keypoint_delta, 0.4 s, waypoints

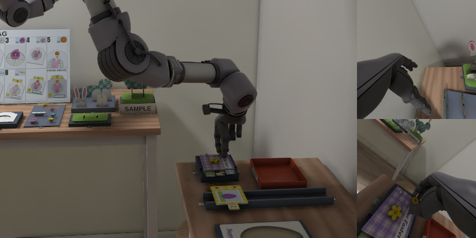R 124 558 1439, 0 100 -2, -11 2 99, 25, tips 15 27 124, 22 67 126, 5 68 126, -11 40 65, -27 38 59. L -286 327 2130, 0 100 0, -73 0 -68, 96, tips 15 12 123, 26 -105 124, 5 -106 125, -16 -106 122, -40 -102 103. Base. Camera 609, 0 31 95, 100 0 0

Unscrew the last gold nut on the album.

R498500501467500517533499487t500500500i500500500m500500500r500500501l500500499 L500500500500500500500500500 B500500500
